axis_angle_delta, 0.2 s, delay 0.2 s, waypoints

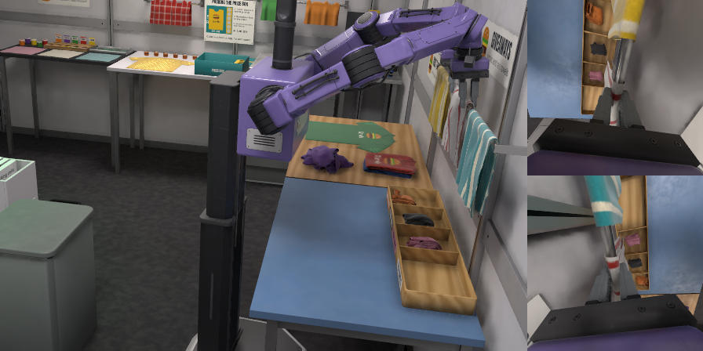R 600 -92 1311, 15 2 -99, -98 -9 -15, 19. L 583 97 1309, 15 1 -99, 98 9 15, 18. Base. Camera 381 -1810 1709, -18 91 -37, 97 22 6

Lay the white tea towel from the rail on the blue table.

right position: 0.0 0.0 0.4; rotation: -0.28 -0.96 0.06 0.5; gripper: 1.8
left position: 0.0 0.0 0.6; rotation: 0.07 -0.99 -0.10 0.2; gripper: 1.7
base: 0.0 0.0 0.0
